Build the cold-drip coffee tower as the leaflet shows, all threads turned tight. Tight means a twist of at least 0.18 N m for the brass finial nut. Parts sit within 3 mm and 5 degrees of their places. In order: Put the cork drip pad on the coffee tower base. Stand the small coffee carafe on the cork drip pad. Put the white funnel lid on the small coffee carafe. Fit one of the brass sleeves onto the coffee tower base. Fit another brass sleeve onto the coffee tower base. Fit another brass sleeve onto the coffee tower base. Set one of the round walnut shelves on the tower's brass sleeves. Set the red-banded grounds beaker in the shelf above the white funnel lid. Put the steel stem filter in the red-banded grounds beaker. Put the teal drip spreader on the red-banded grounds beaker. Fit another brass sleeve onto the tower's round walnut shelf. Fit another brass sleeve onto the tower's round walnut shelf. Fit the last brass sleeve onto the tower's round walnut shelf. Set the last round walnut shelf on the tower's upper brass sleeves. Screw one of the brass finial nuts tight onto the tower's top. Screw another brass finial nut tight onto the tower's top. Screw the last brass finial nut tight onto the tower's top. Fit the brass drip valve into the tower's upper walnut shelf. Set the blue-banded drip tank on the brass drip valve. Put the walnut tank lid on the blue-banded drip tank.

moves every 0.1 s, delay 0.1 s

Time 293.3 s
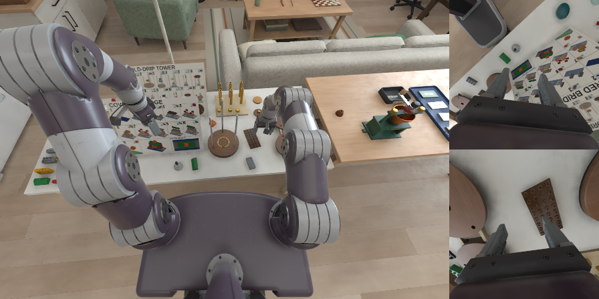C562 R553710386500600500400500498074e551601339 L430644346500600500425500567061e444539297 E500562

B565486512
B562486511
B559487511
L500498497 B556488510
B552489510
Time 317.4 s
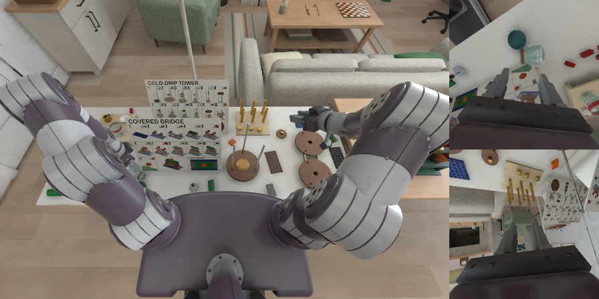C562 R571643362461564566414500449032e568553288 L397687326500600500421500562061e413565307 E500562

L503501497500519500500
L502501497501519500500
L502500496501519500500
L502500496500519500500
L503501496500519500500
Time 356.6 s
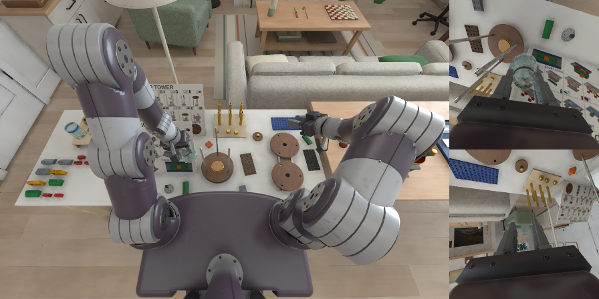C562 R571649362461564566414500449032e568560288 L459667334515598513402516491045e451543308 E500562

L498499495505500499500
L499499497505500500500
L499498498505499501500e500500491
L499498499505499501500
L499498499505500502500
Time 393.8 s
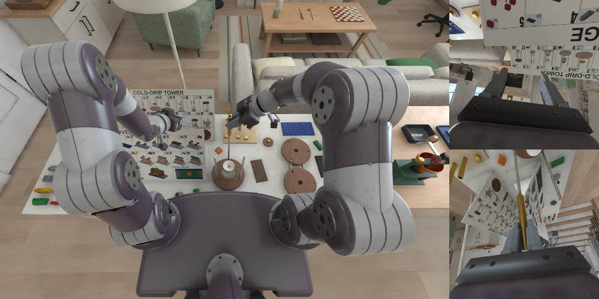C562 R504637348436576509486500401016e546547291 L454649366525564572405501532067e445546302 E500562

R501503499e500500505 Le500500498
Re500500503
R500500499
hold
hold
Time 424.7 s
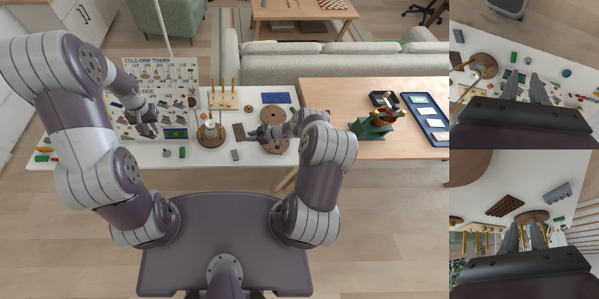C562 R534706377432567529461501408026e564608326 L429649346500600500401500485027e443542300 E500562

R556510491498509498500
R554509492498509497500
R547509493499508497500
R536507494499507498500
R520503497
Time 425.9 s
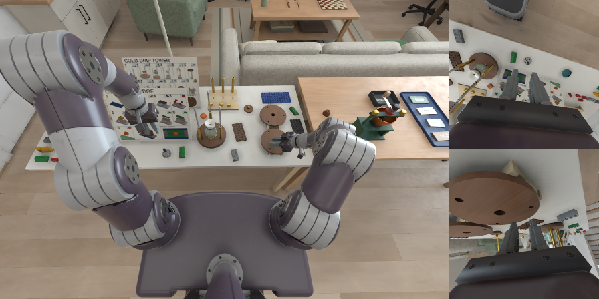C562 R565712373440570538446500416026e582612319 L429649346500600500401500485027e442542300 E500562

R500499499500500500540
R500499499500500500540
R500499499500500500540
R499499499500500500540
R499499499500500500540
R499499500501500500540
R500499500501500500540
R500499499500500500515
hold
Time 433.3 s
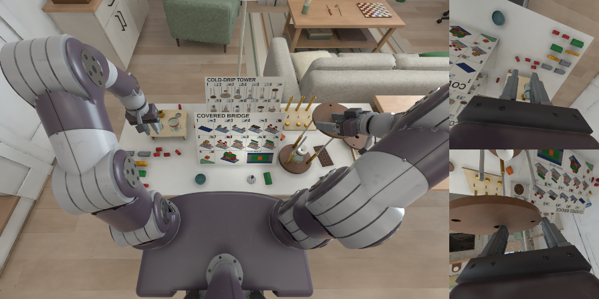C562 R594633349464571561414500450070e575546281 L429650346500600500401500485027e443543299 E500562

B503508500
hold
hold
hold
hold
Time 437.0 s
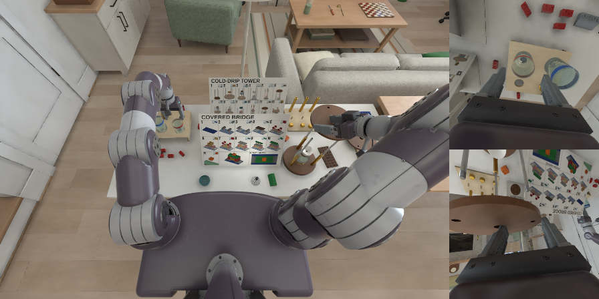C562 R593636348464571561414501449070e574547281 L434689394500600500400500498074e443593336 E500562

R499522498
R499522498501501499500
R500520499
R500515499
R499510498
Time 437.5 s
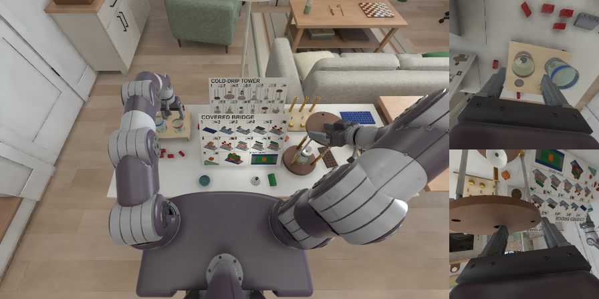C562 R592648348465570562414501449070e579553285 L434689394500600500400500498074e443593336 E500562

R499505498
R500504499
R500504499
R499504499
R499503499
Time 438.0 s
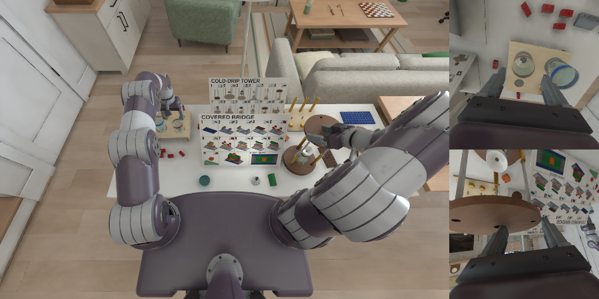C562 R592651348465570562414501449070e580556286 L434689394500600500400500498074e443593336 E500562

hold
hold
hold
R499507499
R499517499
R499525498
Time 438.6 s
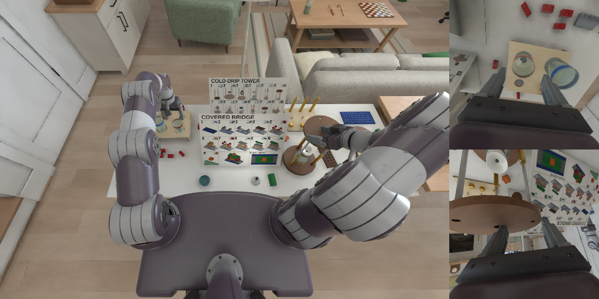C562 R592653348465570562414501449070e581557287 L434689394500600500400500498074e443593336 E500562

R499533499 L500500500
R499535499
R498536498
R498537498
R498537498 L499499499
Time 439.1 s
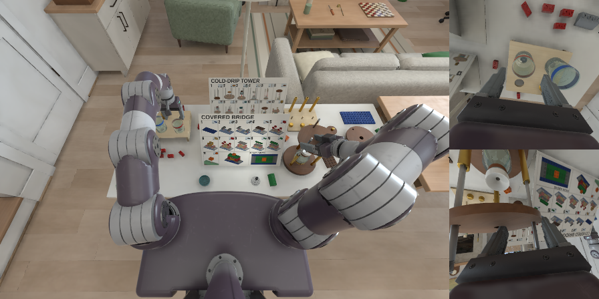C562 R592670348465570562414502449070e587569291 L434689394500600500400500498074e443594336 E500562

R498534499
R498531499
R498523498
R498514498
R498506499
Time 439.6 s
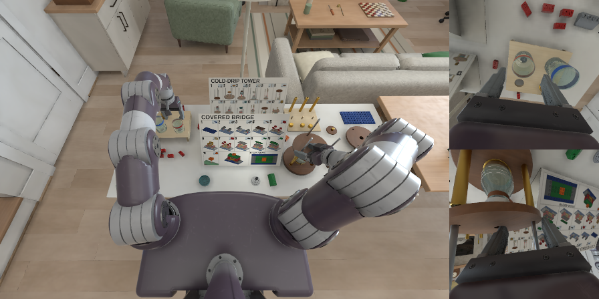C562 R592687348465570562414502450070e591583295 L434689394500600500400500498074e443594336 E500562

R498502499
hold
hold
L500508499
L500517498500501499500
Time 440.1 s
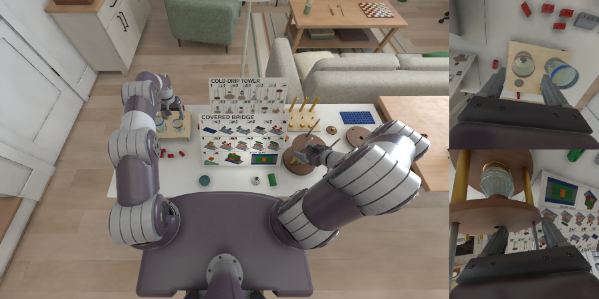C562 R592689348465570562414502450070e592585295 L434689394500600500400500498074e443594337 E500562

L500523498
L499525499500500500500
L500525499
L500521499
L500512499
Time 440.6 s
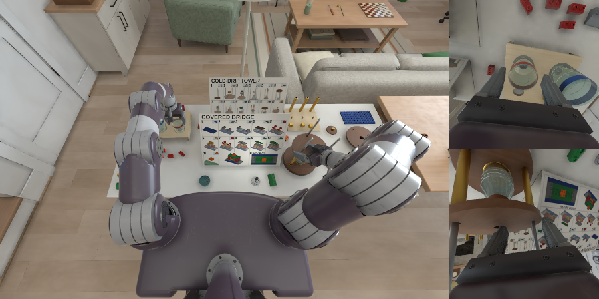C562 R592689348465570562414502450070e592585295 L434702394500600500400500499074e443604338 E500562

hold
hold
hold
R498501499500500500510 L499499499500500500476
hold
hold
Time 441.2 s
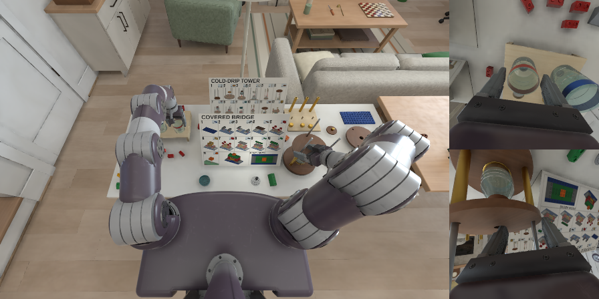C562 R592689348465570562414502450070e592585295 L434704394500600500400500499060e443607338 E500562

hold
hold
hold
R499498499 L500497499500500500490
R500492498 L500486499
R502485494 L500472498
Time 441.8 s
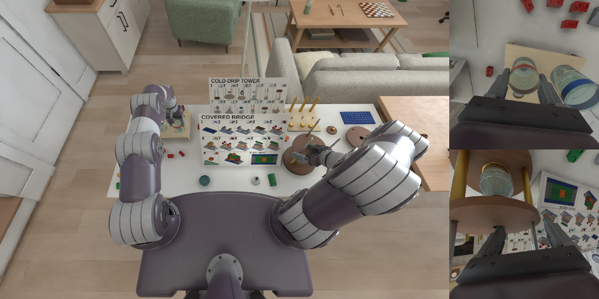C562 R592689348465570562414502450080e592585295 L434703394500600500400500499057e443606338 E500562

R508482485 L502463495
R513482475 L505462489
R516482470 L511463479500499500500
R514481471 L517463471500498500500
R506479479500502501500 L521463466499498500500
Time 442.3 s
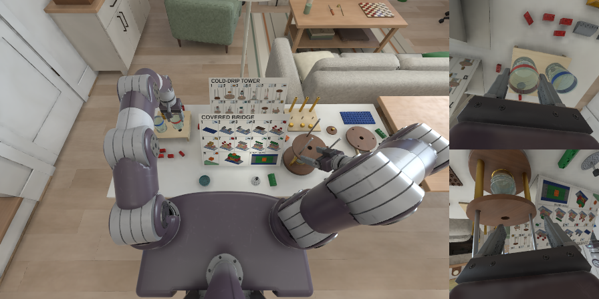C562 R598680337465570562414502450080e593577288 L438685388500600501400500498057e444587334 E500562

R495477491500505501500 L522464464499498500500
R484474504501510501500e480475497 L524463467499497499500e508474486
R479471514502514502500 L526462470
R484470518502517502500 L529462474499498500500
R492470519502518501500 L533461477499498500500
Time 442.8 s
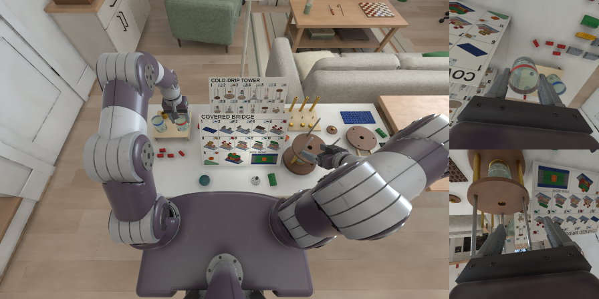C562 R593666338475568569406501466080e586565283 L452665371500600501400500494057e452563321 E500562

R501473520502517501500 L536462481499498500500
R506475520502517501500 L538462485500498500500
R510477519502518501500e482487499 L540463489500497499500
R512479518502518500500e486488501 L540464491e509489492
R512481516502517500500 L535469493499498499500
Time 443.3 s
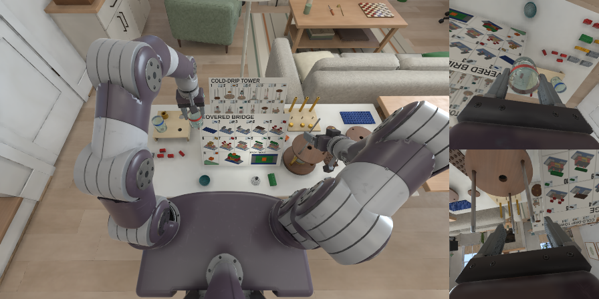C562 R595653349499566575400500499080e571556282 L471646364500600500401500489057e461550309 E500562

R511484513502515500500 L527476494
R507488507502509499500 L515485496500499500500
hold
R499499499500500500500 L500498499
hold
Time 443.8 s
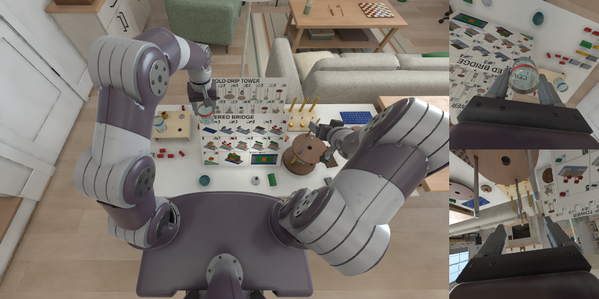C562 R599647354513564576401500516080e566553281 L481638362500600500401500488057e466546304 E500562

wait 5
R499499499
hold
hold
B500498500
B499492500
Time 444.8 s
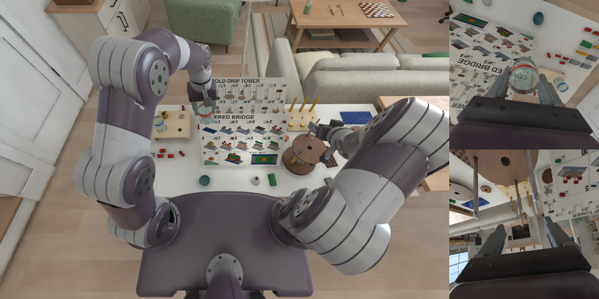C562 R599648354512564576401500516080e566553281 L481637362500600500401500488057e466546304 E500562

B499484500
B498475500
B497467500
B496459500
B496453500
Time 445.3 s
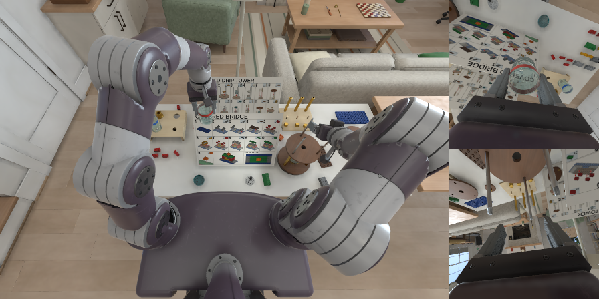C562 R599647354512564576401500516080e570553281 L482638362500600500401500488057e469546304 E500562

B496447500
R500499499 B495442500
B494437500
B494433500
B494431500
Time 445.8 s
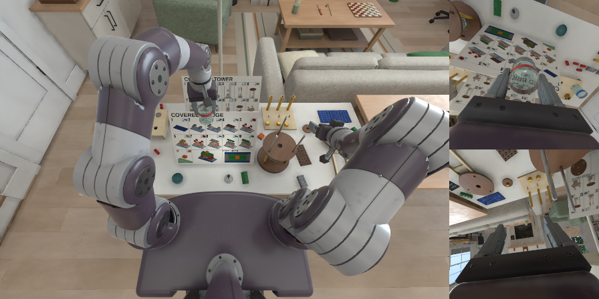C562 R599647354512564576401500516080e567553281 L482638362500600500401500488057e467546304 E500562

B494429500
B494430500
B494432500
B494432500
B495435500
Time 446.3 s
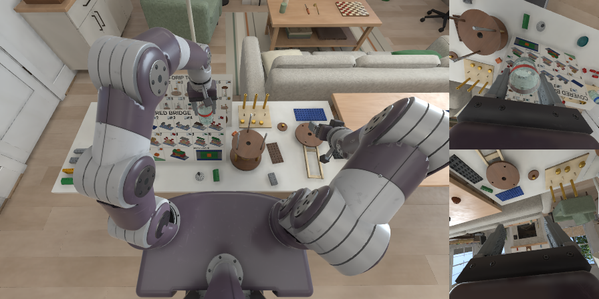C562 R598648354512564576401499516080e566553281 L481638362500600500401500488057e465546304 E500562

B495440499
B495444499
B496451500
B497457500
B497465500
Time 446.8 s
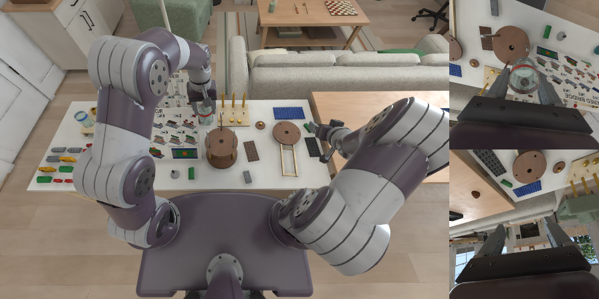C562 R598648354512564576401499516080e565553281 L481637362500600500401500488057e464546304 E500562

B497473500
B498481500
B499489500
hold
hold
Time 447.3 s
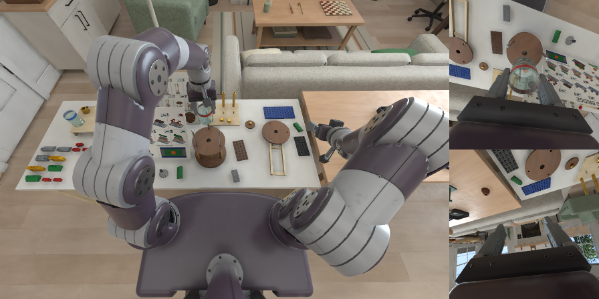C562 R598648354512564576401499516080e565553281 L480637362500600500401500488057e464546304 E500562

hold
hold
hold
hold
hold
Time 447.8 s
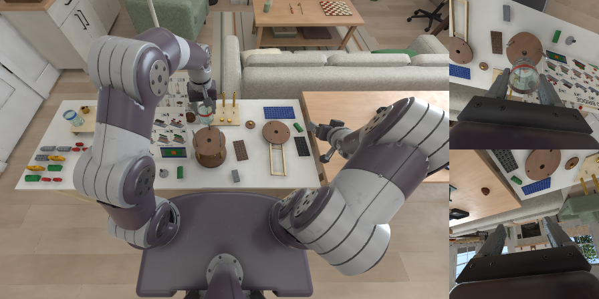C562 R599648354512564576401500516080e566553281 L481637362500600500401500488057e466546304 E500562

hold
L498511499
L499525499
L499538499
L498545499
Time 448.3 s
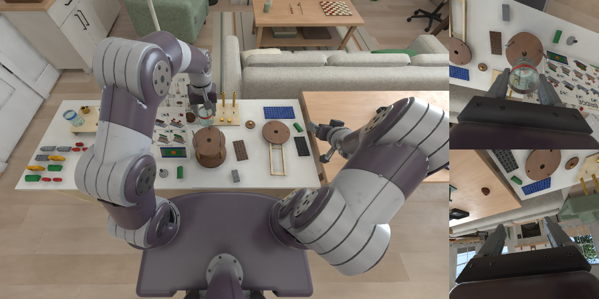C562 R599647354512564576401500516080e566553281 L481643362500600499401500488057e466548306 E500562

L498548498
L498547498
L498539498
L498530499
L499517499
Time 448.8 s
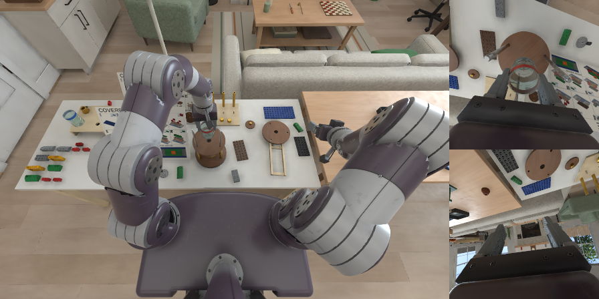C562 R599648354512564576401500516080e566553281 L481667362500600499401500488057e469560316 E500562

hold
hold
hold
hold
hold
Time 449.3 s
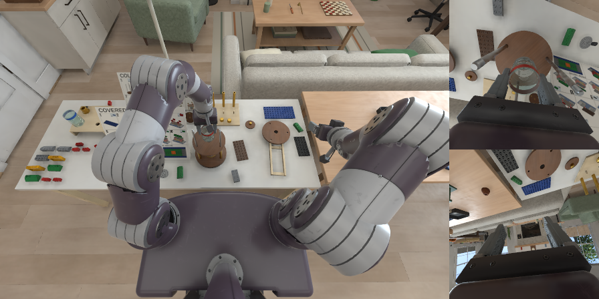C562 R599648354512564576401500516080e566553281 L480672362500600500401500488057e469562317 E500562

hold
L499502498
L499506498
L499509498
L500511499
L500511499
L499510499
